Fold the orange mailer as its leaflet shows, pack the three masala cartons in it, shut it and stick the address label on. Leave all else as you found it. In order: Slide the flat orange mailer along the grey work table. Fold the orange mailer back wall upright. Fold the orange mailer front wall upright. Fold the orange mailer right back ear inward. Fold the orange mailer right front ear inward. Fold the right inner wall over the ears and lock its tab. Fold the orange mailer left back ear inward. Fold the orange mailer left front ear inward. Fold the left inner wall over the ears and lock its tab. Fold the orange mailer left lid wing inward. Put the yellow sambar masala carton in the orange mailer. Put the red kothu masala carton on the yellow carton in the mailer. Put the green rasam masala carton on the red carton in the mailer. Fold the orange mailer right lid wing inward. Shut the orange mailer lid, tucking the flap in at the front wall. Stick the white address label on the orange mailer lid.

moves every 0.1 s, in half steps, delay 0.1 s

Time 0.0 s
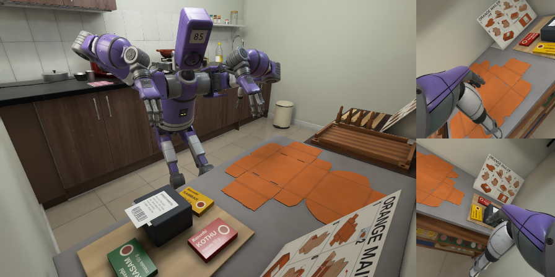C524 R451561434500600500548500412096t515488623i521606624m504606625r487607622e374504492 L537563461500600500453500588096t515512623i521394624m504394625r487393622e578536533

hold
Lm500502500
Li498500500m500519499r500511501
Li496500500m500544485r500542494
Li495500500m501556462r502564467
Lm502542456r503552448
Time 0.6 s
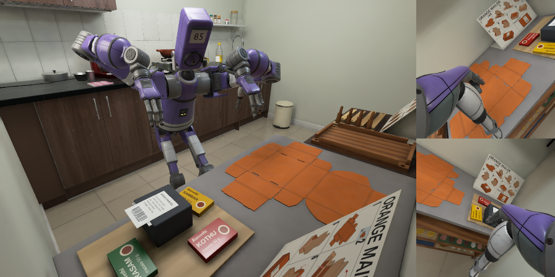C524 R451561434500600500548500412096t515488623i521606624m504606625r487607622e374504492 L537563461500600500453500588087t515512623i518395624m504427618r487421620e578536533

Li498500500m502519468r503525455
Lm501504487r501503475
Lm501501494r500500492
Lm500500495r500499496
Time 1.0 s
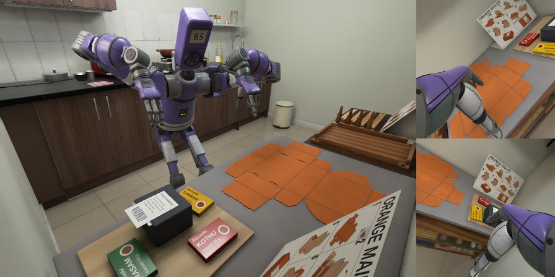C524 R451561434500600500548500412096t515488623i521606624m504606625r487607622e374504492 L537563461500600500453500588072t515512623i516395624m506456578r490460568e578536533

Rm500498500
Ri498500500m500481499r500489501 Lr500500499
Ri496500500m500456485r500458494
Ri495500500m502444462r502436467
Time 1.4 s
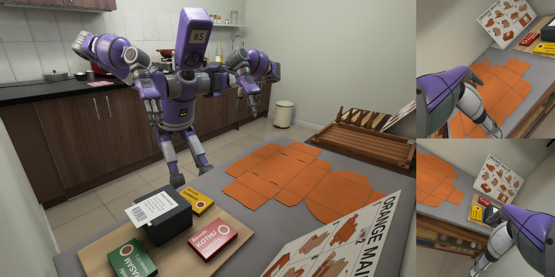C524 R451561434500600500548500412096t515488623i520606624m504595625r487600622e374504492 L537563461500600500453500588072t515512623i516394624m506456574r490460566e578536533

Rm502458456r503448447
Ri498500500m502481468r502476456
Rr501496478
Rm500499494r500499493
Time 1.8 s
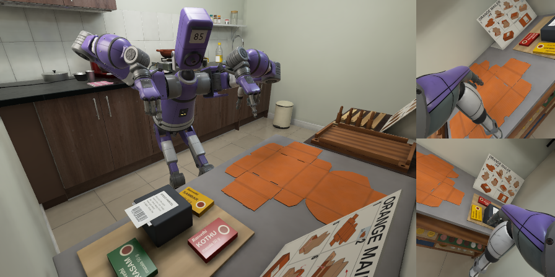C524 R451561434500600500548500412071t515488623i516605624m506543579r490540571e374504492 L537563461500600500453500588072t515512623i516394624m506456574r490460566e578536533

Rm500500495r500500495
Rr500501496 B501500503
B505501512
B510502525
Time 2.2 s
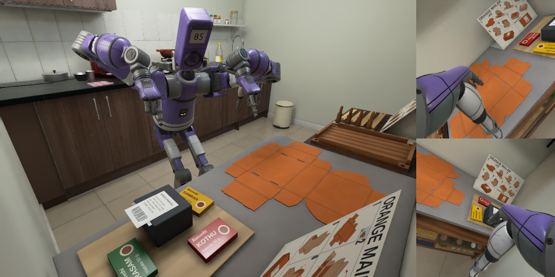C524 R453561433500600500549500413072t515488623i516605624m506543574r490540566e375504490 L539563461500600500451500587072t515512623i516394624m506456574r490460566e579536534

B515503537
B519504548
B522505558
B525506565
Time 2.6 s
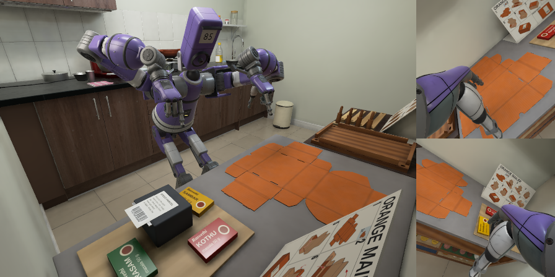C524 R477561428500600500560500420072t515488623i516605624m506543574r490540566e392504474 L558563468500600500440500580072t515512623i516394624m506456574r490460566e588536545

B528507572
B529508575
B530508576
B529507576
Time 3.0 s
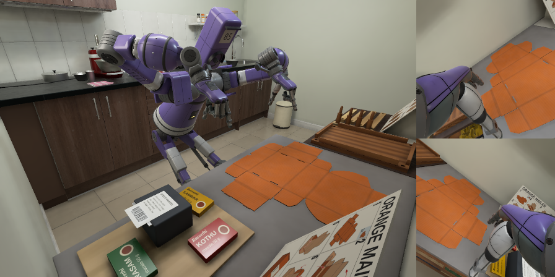C524 R511561426500600500575500433072t515488623i516605624m506543574r490540566e415504458 L583563481500600500426500567072t515512623i516394624m506456574r490460566e596536561

B529507576
B527507570
B524506563
B521505555
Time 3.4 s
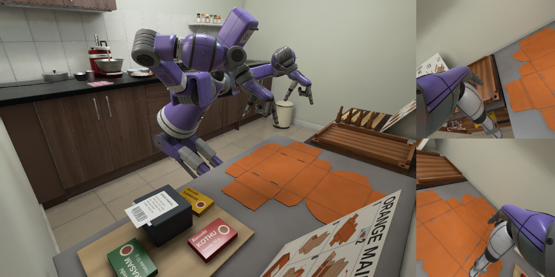C524 R553561434499600500588501453072t515488623i516605624m506543574r490540566e456503440 L610563504500600500412500547072t515512623i516394624m506456574r490460566e604536588

B518504546
B513503533
B508502522
B504500510
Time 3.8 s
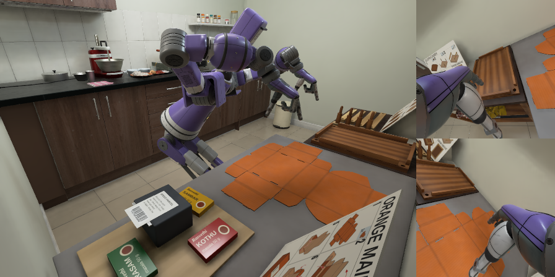C524 R571561441499600500593501463072t515488623i516605624m506543574r490540566e474503436 L620563517500600500407500537072t515512623i516394624m506456574r490460566e605536599

hold
hold
hold
hold
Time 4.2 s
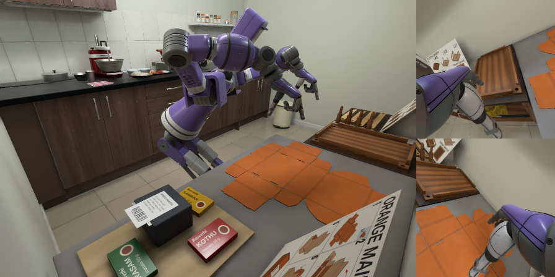C524 R571561441500600500593500463072t515488623i516605624m506543574r490540566e474504436 L620563517500600500407500537072t515512623i516394624m506456574r490460566e605536599

hold
hold
R493508462501508499500t500505501i500496501 L506518458501510504500t500495501i500504501
R486518424503516497500t500510501i500490501 L513536417503520509500t500490501i500510501
R482528405503518497500t500511501i500489501 L512548398504522510500t500489501i500511501
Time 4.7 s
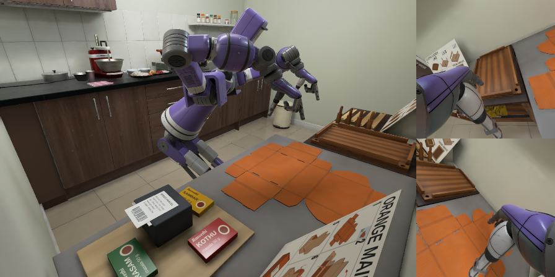C524 R570562436501600501591500460067t515490624i516603625m506543574r490540566e472507434 L621565512498600501409498542068t515510624i516397625m506456574r490460566e606538592

R478530409501516499500t500511500i499487497 L509550401503522509500t500489500i500513497
R472534418501516501500t500511495i499487489e480532486 L505552405501522507500t500489495i500513489e503520421
R469542418503516503500t500512488i501486483e482528490 L501556404503522506500t500488488i501514483
R468548419503516503500t501512486i501493491e485526490 L496558405501522504500t501488486i500507491
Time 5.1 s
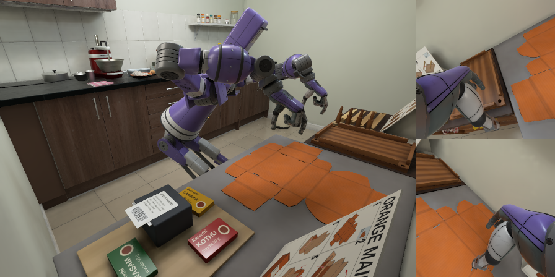C524 R565569417501600503586500449042t515506622i515584618m506543574r490540566e468515430 L622576491491600505417490555043t515494622i516416618m506456574r490460566e608543574

R467554426501514504500t500508497i500496501m500500499r500500499e487526490 L492562407500522503500t500492497i500504501m500500499r500500499
R464556435501512504500t499500497i500500497m501500500r500500501e490520493 L491562411500520500500t499500497i499501497m500500501r500499500
R461562437501512507500t500501497i500500499r500500501 L486566412501520499500t499499497i499500499m500500501r500499500
R462564442501510507500t500508494i501493497m500500499r500500499 L481564412500522497500t500492494i500506497m500500498r500500499
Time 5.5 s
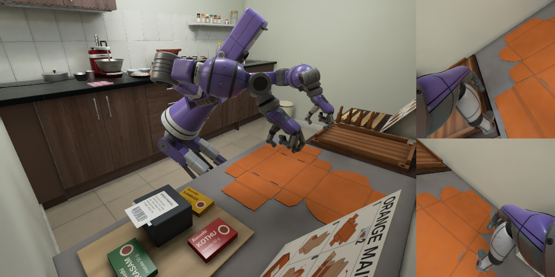C524 R559579403499600505581504441031t515515614i516578613m506544574r490540566e466519428 L621588474490599508426487566031t515485614i516422613m506456574r490460566e606548561

R462568447503510509500t500500496i500500497m499500500r500500499 L478560421500520497500t500500496i500499497m500500499r500501500
R461570454501508510500t500500501i500499499 L486538452499512499500t500500501i500501499
R461570460501508510500t500504500i500496498m500500498r500500498 L494514483t501496500i501505498m500500498r500500498
R475546477501504507500t501499498i500502499m500500501r500500501 Lt500500499i500500499m500500501r500499500
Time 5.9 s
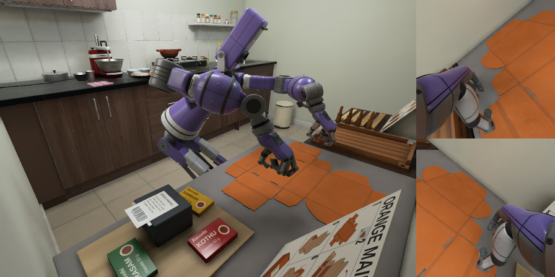C524 R550594391494600507576510436028t515517609i516576609m506543574r490540565e465524426 L617599458492599510435487575029t515483609i516423609m506456573r490460566e601554547

Rt500498497 Lt501496497i501503498m500500499r500499498
Rt500496498 Lt500504498i499495499m500500502r500500502
hold
hold
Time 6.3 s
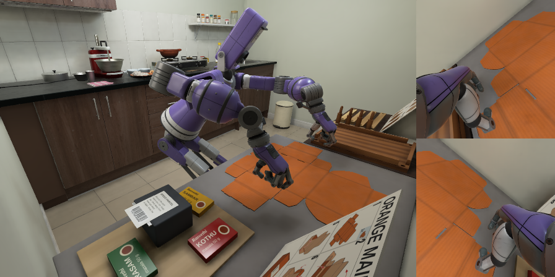C524 R547600388491599508575513435030t516516607i516578608m506543574r490540566e466525425 L617599458492599509435488575026t516482607i516424607m506456573r490459565e601554547

R497536500 L499538499
R494568500499502499500 L497570500e500532500
R496568501 L497568500
R499544501 L499542501
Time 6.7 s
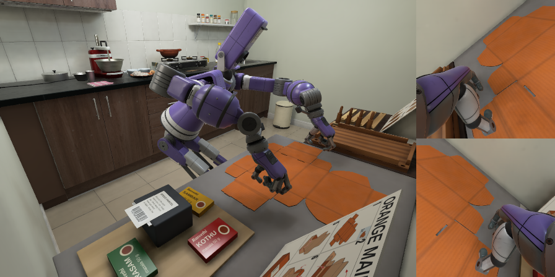C524 R546609388491599508574512434030t516516607i516578608m506543574r490540566e467529424 L617609458492599509435488575030t516484607i516422607m506456574r490460566e601559548

R499526501 L499526501
R500516500 L500518500
R500508500
L500502500
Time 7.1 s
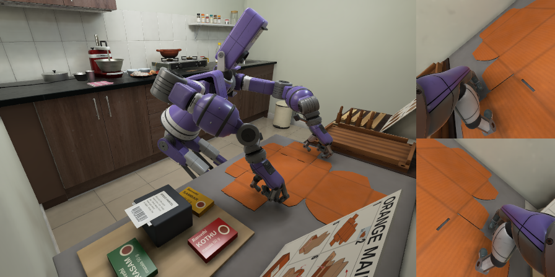C524 R546614389491599508574512434030t516516607i516578608m506543574r490540566e468531423 L617614458492599509435488575030t516484607i516422607m506456574r490460566e600562548

hold
hold
R499502499 L500502500501502499500
R499506499 L500504500
R497508503501500501500 L496506501
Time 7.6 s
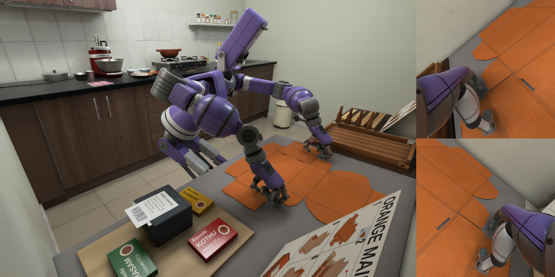C524 R546614388491599508574512434030t516516607i516578608m506543574r490540566e468531423 L617614458493599510436488576030t516484607i516422607m506456574r490460566e600562548

R496506507 L493508504
R489506517 L484506513
R477506531 L470506524
R470502538500498500500 L464504529i500500501
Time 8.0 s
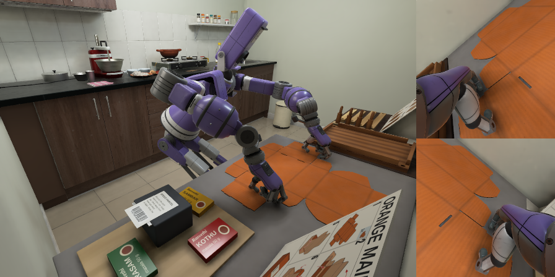C524 R545615390491599508574512434030t516516607i516578607m506543574r490540566e467530423 L615615459493599509436488576030t516484607i516422607m506456574r490460566e601562549

R467500535 L467502529
R469500531501498501500 L472502528501502501500
R467500532501496501500 L470502529
R464500535 L466502534
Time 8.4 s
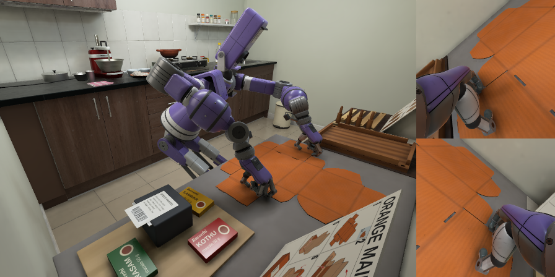C524 R537615398491599508575512435030t516516607i516579607m506543574r490540566e463521429 L608615466493599509436489576030t516484607i516421607m506456574r490460566e604563556

R463500537500496500500 L464500535501502501500
R463498537 L464500535
R463498537501498501500i500499500 L464500535
R463500537501496501500 L466500534
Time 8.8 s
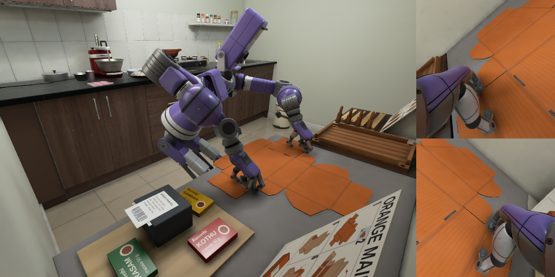C524 R529615406491599507577512437030t516516607i516579608m506543574r490540566e459516434 L600615473493599509437488577030t516484607i516421608m506456574r490460566e606564562

R463504537 L467500532501502501500i500501500
R466504534500496500500 L469498531
R470504529 L472498528
R473502527 L476500524
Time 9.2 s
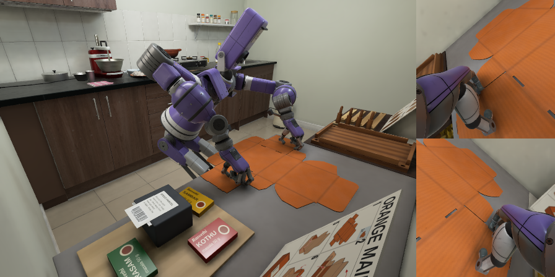C524 R522615413491599507578512439030t516516607i516578607m506543574r490540566e453514440 L593614480493599510438488577030t516484607i516422608m506456574r490460566e607564567

R477500522501498501500 L480502520
R483500517 L486502514500502500500
L493502507
hold
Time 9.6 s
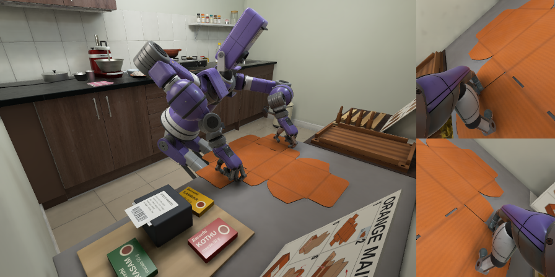C524 R517615417490599507579512440030t516516607i516578607m506543574r490540566e451512443 L590615484493599509438488578030t516484607i516422608m506456574r490460566e607565569

hold
R506498494i500501500 L504498496
R509492489 L507492490
R507474490 L509474489i500499500
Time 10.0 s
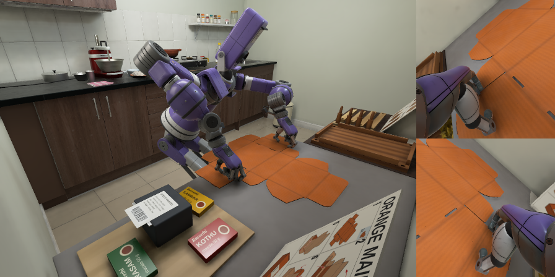C524 R518615417490599507579512440030t516516607i516578607m506543574r490540566e451512443 L590614484493599510438488578030t516484607i516422608m506456574r490460566e607565569

R504458493 L507458493
R500450500 L503450500
R499452501 L499452501
R499450501e529448547 L497450503e501466499
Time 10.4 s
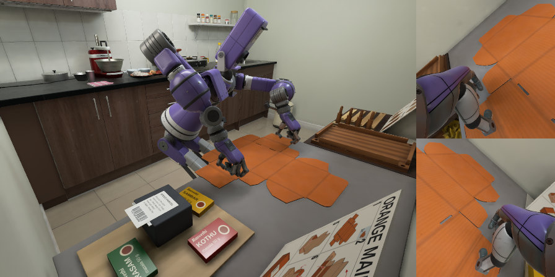C524 R519606416490599507579512440030t516516607i516579607m506543574r490540566e462497450 L591606482493599510438488578030t516484607i516421608m506456574r490460566e607560568

R499452501e473488541 L496452504
R499466504i500499500e457508525 L496464504
R499488504e477508508 L497486500
Re493504501
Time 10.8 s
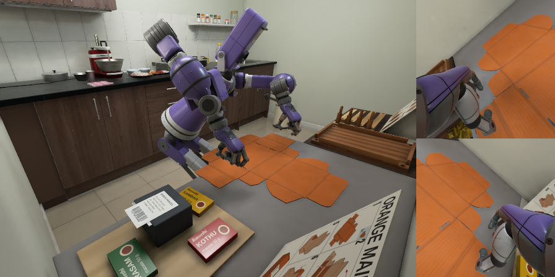C524 R518598416490599507579512440030t516516607i516579607m506543574r490540566e458496455 L590597483493599510438488578030t516484607i516421608m506456574r490460566e607555568

hold
hold
Rt508504502i500505502m500500502
R500500500t533520503i500522507m499503521r500499510 L500500500
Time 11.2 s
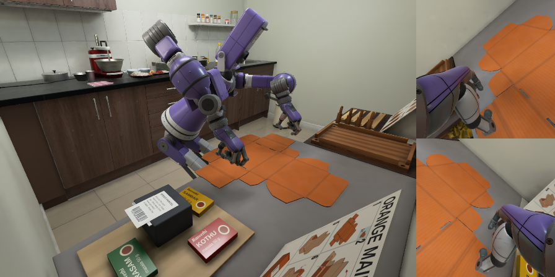C524 R518598416490599507579512440030t516516607i516578607m506543574r490540566e457496456 L590597483493599510438488578030t516484607i516421608m506456574r490460566e607555567

Rt549540494i503543504m498538549r498512538
Rt546558479i509554490m498592537r495557552
Rt519564467i508542483m499601508r493598525
Rt492553469i508520488r495587498
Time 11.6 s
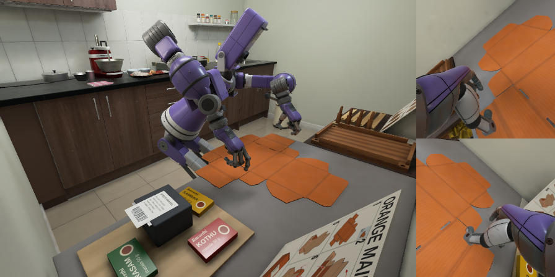C524 R518598416490599507579512440040t571561599i521629608m504603627r486569617e457496456 L590597483493599510439488578030t516484607i516421608m506456574r490460566e607555567

Rt491529480i504506495m501522487r499542487
Rt494511490i502496503m501504496r500512491
Rt498500501i499478512m500488507r500498501
Rt500497504i497456512m500464511r501479508
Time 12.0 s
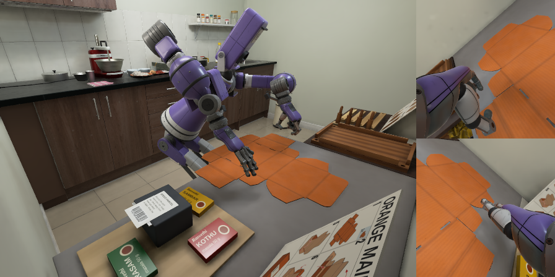C524 R518598416490599507579512440026t564601572i526638602m505646609r483636606e457496456 L590597483493599510439488578030t516484607i516421608m506456574r490460566e607555567

Rt501495506i498454503m500451507r503455507
Rt502496505i498463494m500453496r503452499
Rr502465491
Ri500492496m500489496r501484493
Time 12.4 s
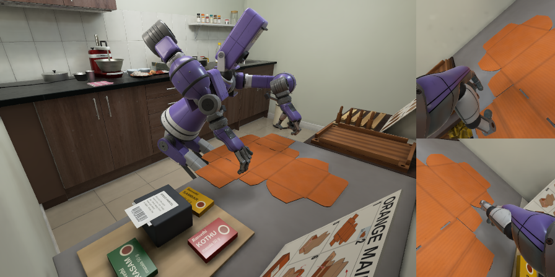C524 R518598416490599507579512440000t564596579i523585607m504591615r486588611e457496456 L590597483493599510438488578030t516484607i516421608m506456574r490460566e607555567

Rm500496497
hold
hold
R506502497500498503500
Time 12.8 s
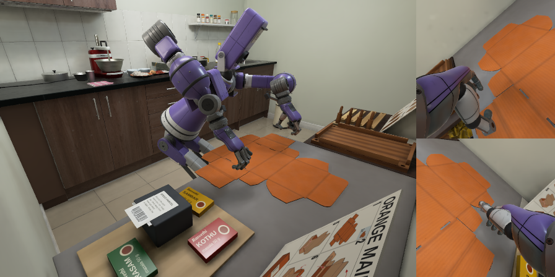C524 R518598416490599507579512440000t564596580i523581605m504584611r487578606e457496456 L590597483493599510438488578030t516484607i516421608m506456574r490460566e607555567

R513504493499498507500e516500482
R520506489499496510500e524502473
R530508485498496513500e530506465
R540510480496496516500e538512456
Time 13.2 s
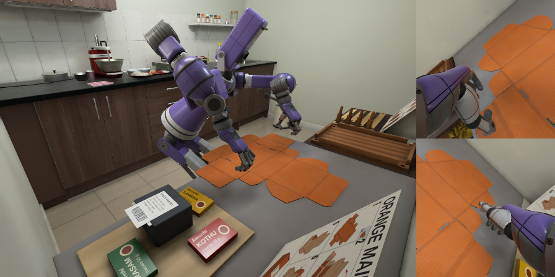C524 R521599415484599506579516441000t564596580i523581605m504584611r487578606e460497452 L590597483493599510438488578030t516484607i516421608m506456574r490460566e607555567

R551512478494496514500e546516449
R560512475493498513500e550522445
R568512472491502511500e551530441
R575510471489506506500e550538442
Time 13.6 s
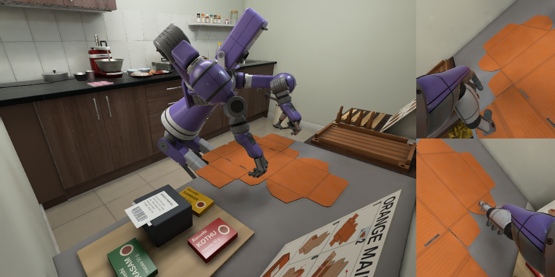C524 R534601409473596501578523441000t564596580i523581605m504584611r487578606e472502438 L590597483493599510438488578030t516484607i516421608m506456574r490460566e607555567

R582508469486510500500e547546445
R585504467484516496500e544556445
R582500464486524489500e537562449
R574496458486530483500e529564455
